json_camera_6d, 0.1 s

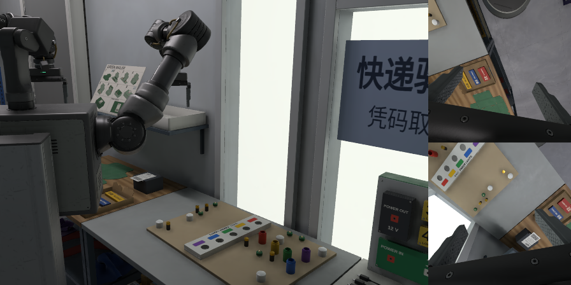R -160 -150 1447, 0 97 25, -98 4 -19, 106. L -600 -148 1346, 0 97 25, -98 4 -19, 110. Base. Camera 737, 0 -97 -25
{"right": {"position": [-0.160, -0.150, 1.447], "rotation": [0.192, 0.246, -0.950, -0.981, 0.045, -0.187], "gripper": 0.106}, "left": {"position": [-0.600, -0.148, 1.346], "rotation": [0.193, 0.245, -0.950, -0.981, 0.044, -0.188], "gripper": 0.110}, "base": [0.000, 0.000, 0.000]}

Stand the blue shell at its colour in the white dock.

{"right": {"position": [-0.131, -0.117, 1.429], "rotation": [0.192, 0.247, -0.950, -0.981, 0.044, -0.187], "gripper": 0.072}, "left": {"position": [-0.599, -0.148, 1.344], "rotation": [0.192, 0.246, -0.950, -0.981, 0.043, -0.188], "gripper": 0.110}, "base": [0.000, 0.000, -0.001]}
